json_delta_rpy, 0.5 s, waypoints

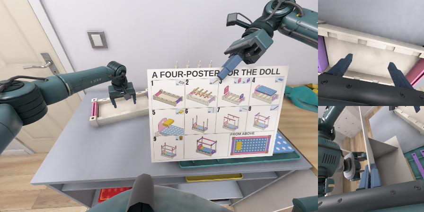R 428 -225 331, -33 68 -65, 87 -4 -49, 3. L 636 121 73, 17 3 -98, -22 98 -1, 91. Base. Head -6 42. Camera 113 -9 508, 74 -7 -67, -10 -99 0

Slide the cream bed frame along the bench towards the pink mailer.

{"right": {"position": {"x": 0.0, "y": 0.1, "z": 0.7}, "rotation": {"roll": 0.1, "pitch": 0.3, "yaw": 0.0}, "grip": 0.01}, "left": {"position": {"x": -20.1, "y": 1.0, "z": -33.1}, "rotation": {"roll": 0.0, "pitch": 0.0, "yaw": 0.4}}, "base": {"forward": 0.0, "left": -0.1, "turn_left": 0.0}, "head": {"pan": 0.1, "tilt": 0.0}}
